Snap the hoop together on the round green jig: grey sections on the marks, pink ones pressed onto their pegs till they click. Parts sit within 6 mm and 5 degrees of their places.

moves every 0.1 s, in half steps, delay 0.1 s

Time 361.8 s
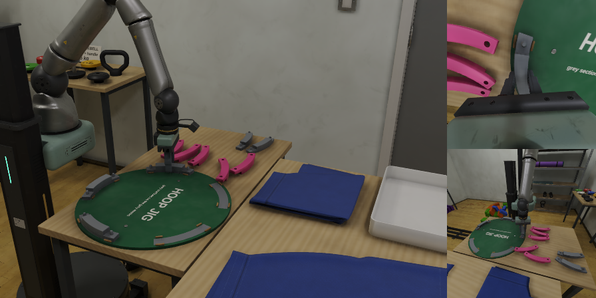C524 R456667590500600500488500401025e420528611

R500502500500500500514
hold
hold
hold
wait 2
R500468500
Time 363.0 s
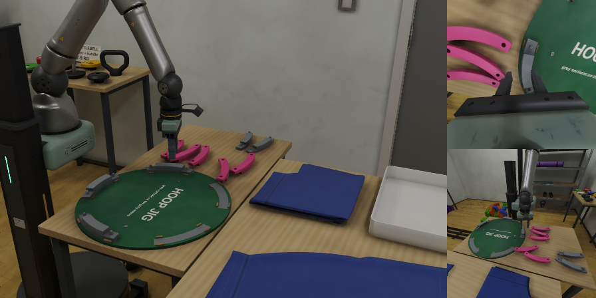C524 R460655594500600500498500400039e413522616

R578500571500456500500
R577500573500454500500
R577500573500454500500
R577502573500454500500
R578500571501454498500
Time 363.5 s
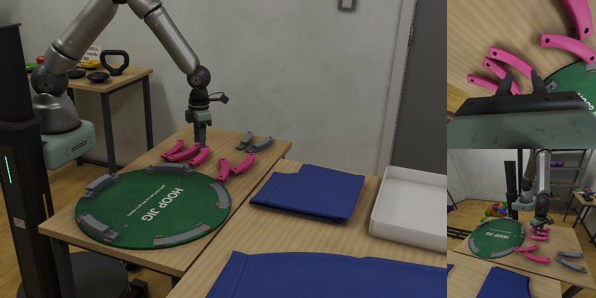C524 R482655614499600500540500408039e421529623

R578500571501454498500
R578500571500454500500
R577500573500454500500
R578502571501456498500
R577500570501456498500
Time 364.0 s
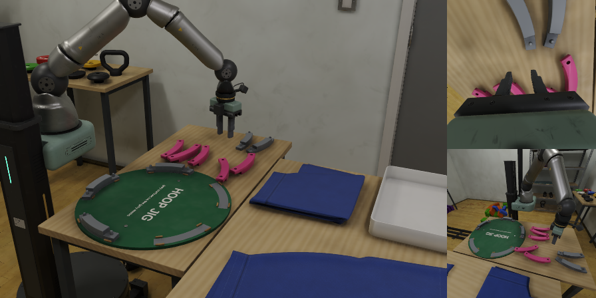C524 R504655634500600500576500435039e431540629

R575500569500456500500
R568502564500460500500
R554512548501470498500
R537520532501480498500
R519516516501490498500
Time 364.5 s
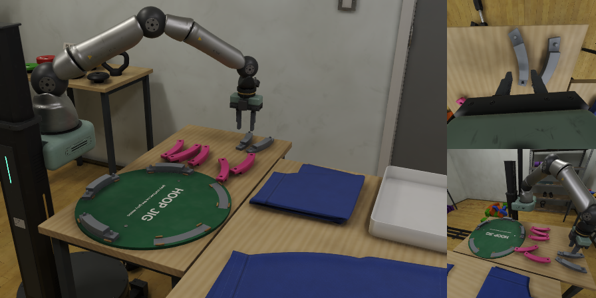C524 R522657650500600500594500466039e442557634

hold
hold
R500498500500500500500
R500500500
R500516500
R500546500
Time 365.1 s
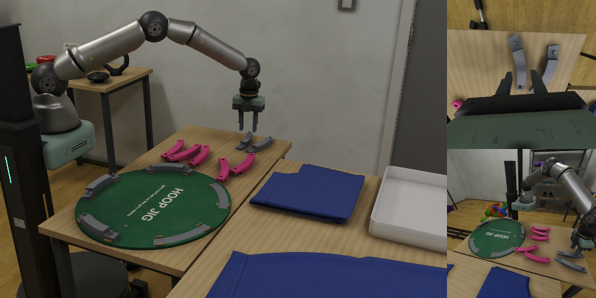C524 R523658652500600500595500468039e443560635

R500556500
R500544500
R500524500
R498510499
R498502499
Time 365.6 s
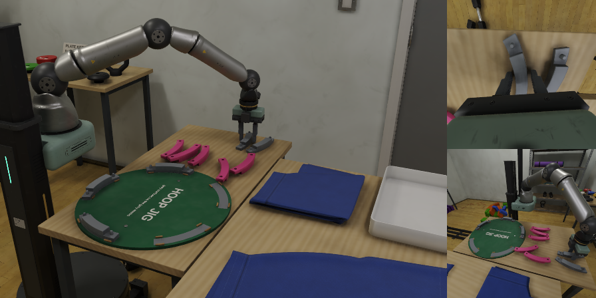C524 R523669652500600500595500468039e446566636

hold
R502500501500500500460
hold
R500500500
hold
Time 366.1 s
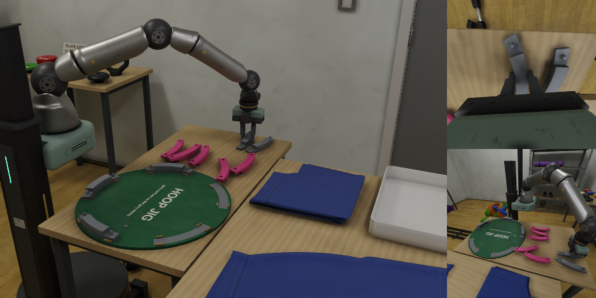C524 R523669652500600500595500468025e446566636

hold
hold
R500470500
R499440497
R494432481500496500500
R490446459500494500500
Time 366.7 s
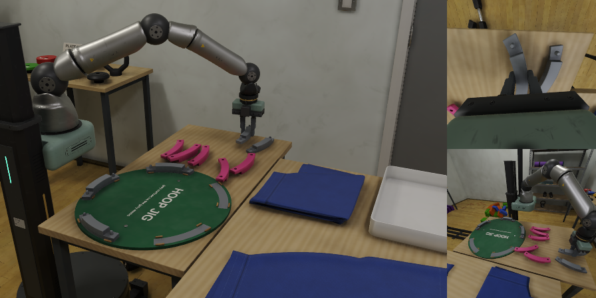C524 R523661651500600500595500469025e444562635

R483468428500490500500
R477488403500486500500
R476500393502486501500
R474500393500486500500
R474500393499484502500
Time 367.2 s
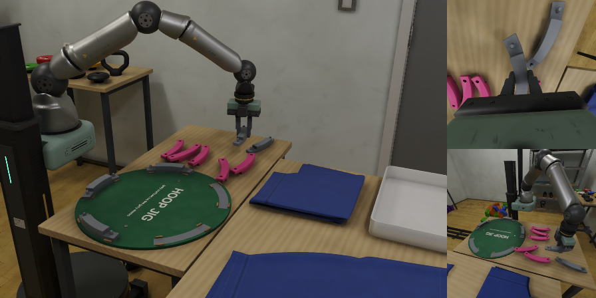C524 R517655628500600501598500480025e440551623

R474500393499484502500
R474500393500486500500
R474500393500486500500
R475500391500486500500
R474500393500486500500
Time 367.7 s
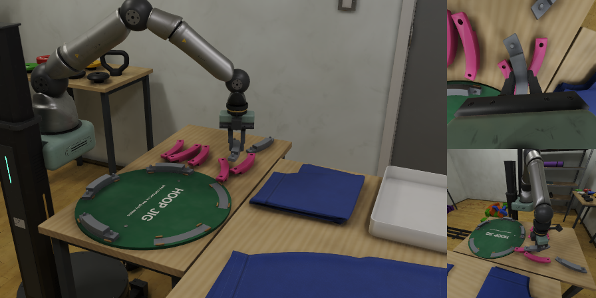C524 R510655597500600500600500494025e436546606

R474498393500484500500
R474500393500484500500
R474500393500486500500
R476502393498486499500
R478510401498486499500
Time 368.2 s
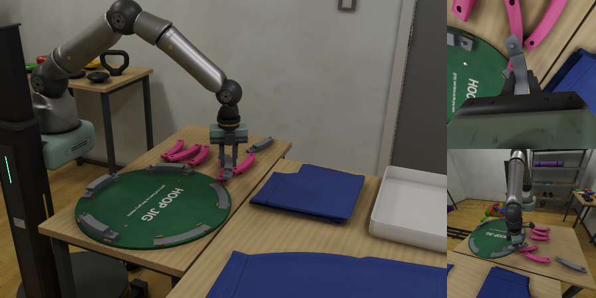C524 R503655567500600500600500509025e431546589

R478520415500488500500
R484530438500492500500
R491536460500494500500
R496524482
hold
